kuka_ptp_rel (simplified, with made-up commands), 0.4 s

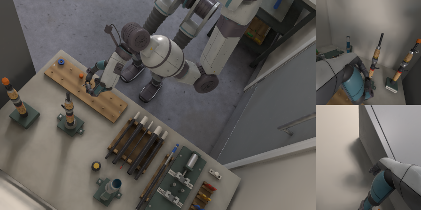R joints 90 62 -21 137 -121 78 -72, 585 -191 1483, 54 72 -43, 84 -48 25, 119, tips 21 -14 152, 30 130 154, 6 130 155. L joints 33 15 -38 133 -20 -91 96, 603 7 943, 49 -45 -74, -70 -72 -3, 5, tips 24 -39 133, 27 -74 135, 9 -55 82. Torso joints 486. Camera 930 294 1957, -41 -4 -91, -62 74 25

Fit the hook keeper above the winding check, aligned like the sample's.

L: PTP_REL {A1 9.33, A2 0.66, A3 6.15, A4 0.95, A5 15.62, A6 -3.31, A7 -8.75}
L: GRIP(0.0)
